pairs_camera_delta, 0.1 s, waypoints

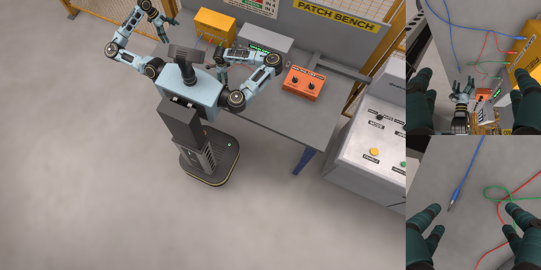R 119 -371 1869, 12 33 94, -12 -93 34, 90, tips 19 -53 131, 19 53 131, -19 53 131, -19 -53 131. L -190 -608 1790, 57 47 67, 42 -87 25, 112, tips 19 66 131, 19 -66 131, -19 -66 131, -19 66 131. Base. Camera 2659, -12 -33 -94

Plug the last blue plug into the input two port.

R: position x=-2 y=+28 z=+16 rotation rx=+1.4 ry=+4.0 rz=+11.2 grip=-1 thumb thumb_x=+0 thumb_y=+0 thumb_z=+0 index index_x=+0 index_y=+0 index_z=+0 middle middle_x=+0 middle_y=+0 middle_z=+0 ring ring_x=+0 ring_y=+1 ring_z=+0 | L: position x=+0 y=+0 z=+0 thumb thumb_x=+0 thumb_y=+0 thumb_z=+0 index index_x=+0 index_y=+0 index_z=+0 middle middle_x=+0 middle_y=+0 middle_z=+0 ring ring_x=+0 ring_y=+0 ring_z=+0 | base forward=+0 left=+0 turn_left=+0.0
